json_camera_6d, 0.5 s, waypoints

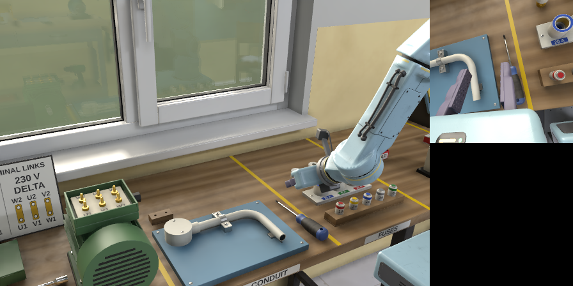R 229 90 1011, -34 28 90, 91 -16 39, 46. Base. Camera 651, 1 -91 -42
{"arm": {"position": [0.229, 0.090, 1.011], "rotation": [-0.252, -0.948, 0.196, 0.907, -0.161, 0.389], "gripper": 0.046}, "base": [0.000, 0.000, 0.000]}

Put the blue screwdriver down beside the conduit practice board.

{"done": true}
